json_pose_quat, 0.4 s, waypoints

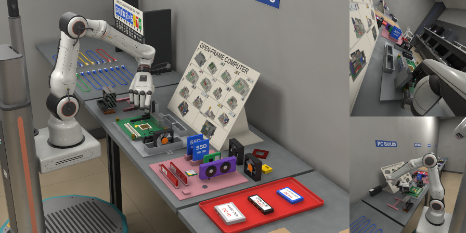R 415 -131 826, -10 -14 -99, -60 -79 17, 2, tips 24 48 155, 26 80 156, 9 63 99, -14 59 89, -31 58 80. Base. Camera -742 -2132 1888, 50 76 -42, 84 -55 0
{"arm": {"position": [0.415, -0.131, 0.826], "rotation": [0.081, 0.945, -0.317, -0.024], "gripper": 0.002, "thumb": [0.024, 0.048, 0.155], "index": [0.026, 0.080, 0.156], "middle": [0.009, 0.063, 0.099], "ring": [-0.014, 0.059, 0.089], "little": [-0.031, 0.058, 0.080]}, "base": [0.000, 0.000, 0.000]}

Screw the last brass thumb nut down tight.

{"arm": {"position": [0.416, -0.132, 0.825], "rotation": [0.081, 0.944, -0.317, -0.025], "gripper": 0.005, "thumb": [0.013, 0.048, 0.155], "index": [0.036, 0.082, 0.156], "little": [-0.030, 0.058, 0.079]}}
